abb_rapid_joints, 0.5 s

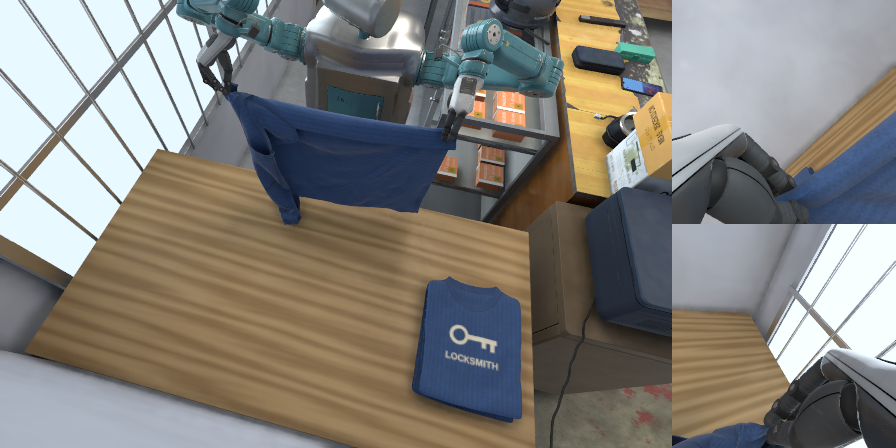R joints 151 54 -94 109 92 -115 106, 455 -300 411, 14 16 -98, 57 -82 -5, 0, tips 12 40 125, 22 48 125, 1 51 124. L joints 150 67 -88 123 88 -91 55, 450 283 411, 25 1 -97, -97 -1 -25, 2, tips 17 -33 125, 21 -50 126, 7 -50 125. Torso joints 227. Base. Camera 1117 143 1045, -48 -9 -87, -25 97 4
T_ROB_R: MoveAbsJ [151.2,53.7,-93.8,108.9,92.4,-115.0,105.7], vmax, fine, tool0;
T_ROB_R: g_MoveTo 0.0;
T_ROB_R: Set_thumb [11.9,39.6,124.6];
T_ROB_R: Set_index [21.8,48.0,124.9];
T_ROB_R: Set_middle [1.4,50.9,124.4];
T_ROB_L: MoveAbsJ [149.5,67.3,-87.6,122.6,88.1,-90.6,55.3], vmax, fine, tool0;
T_ROB_L: g_MoveTo 2.3;
T_ROB_L: Set_thumb [16.7,-33.0,125.2];
T_ROB_L: Set_index [21.1,-50.5,125.7];
T_ROB_L: Set_middle [6.6,-50.0,124.8];
Set_torso [227.0];
Set_base [0.0,0.0,0.0];

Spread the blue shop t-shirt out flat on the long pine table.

T_ROB_R: MoveAbsJ [162.5,50.2,-109.1,103.6,104.0,-115.3,120.3], vmax, fine, tool0;
T_ROB_R: Set_thumb [20.8,80.0,101.8];
T_ROB_R: Set_index [17.1,22.4,109.7];
T_ROB_R: Set_middle [4.7,39.5,118.2];
T_ROB_L: MoveAbsJ [152.0,67.9,-87.8,124.3,90.1,-91.8,56.4], vmax, fine, tool0;
T_ROB_L: g_MoveTo 0.0;
T_ROB_L: Set_thumb [20.9,-76.1,102.3];
T_ROB_L: Set_index [18.0,-22.6,110.4];
T_ROB_L: Set_middle [4.8,-37.3,117.7];
